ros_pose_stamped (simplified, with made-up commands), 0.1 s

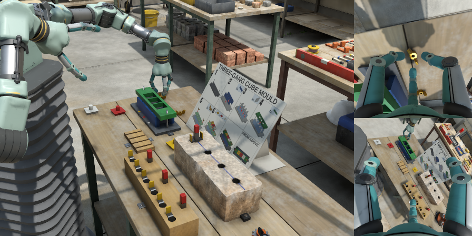R 358 -68 466, 19 79 -58, 97 -23 2, 142, tips 0 -82 147, 71 41 147, -71 41 147. L 407 611 42, 0 0 -100, 49 87 0, 41, tips 0 29 147, 25 -14 147, -24 -14 147. Base. Camera 882 -1011 831, -21 85 -49, 97 24 0
right_pose: {position: {x: 0.3584, y: -0.0678, z: 0.4664}, orientation: {x: -0.693, y: -0.556, z: -0.365, w: 0.280}}
right_gripper: {position: 0.1421}
right_thumb: {thumb_x: 0.0000, thumb_y: -0.0818, thumb_z: 0.1467}
right_index: {index_x: 0.0707, index_y: 0.0408, index_z: 0.1467}
right_middle: {middle_x: -0.0707, middle_y: 0.0408, middle_z: 0.1467}
left_pose: {position: {x: 0.4066, y: 0.6108, z: 0.0418}, orientation: {x: -0.255, y: -0.967, z: -0.001, w: 0.002}}
left_gripper: {position: 0.0410}
left_thumb: {thumb_x: 0.0000, thumb_y: 0.0290, thumb_z: 0.1470}
left_index: {index_x: 0.0245, index_y: -0.0143, index_z: 0.1468}
left_middle: {middle_x: -0.0244, middle_y: -0.0142, middle_z: 0.1468}
base: {forward: 0.0000, left: 0.0000, turn_left: 0.000}

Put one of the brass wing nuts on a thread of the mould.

right_pose: {position: {x: 0.3583, y: -0.0679, z: 0.4665}, orientation: {x: -0.693, y: -0.556, z: -0.365, w: 0.280}}
left_pose: {position: {x: 0.4064, y: 0.6115, z: 0.0239}, orientation: {x: -0.251, y: -0.968, z: 0.000, w: 0.003}}
left_gripper: {position: 0.0416}
left_thumb: {thumb_x: 0.0000, thumb_y: 0.0293, thumb_z: 0.1471}
left_index: {index_x: 0.0248, index_y: -0.0146, index_z: 0.1469}
left_middle: {middle_x: -0.0246, middle_y: -0.0144, middle_z: 0.1469}
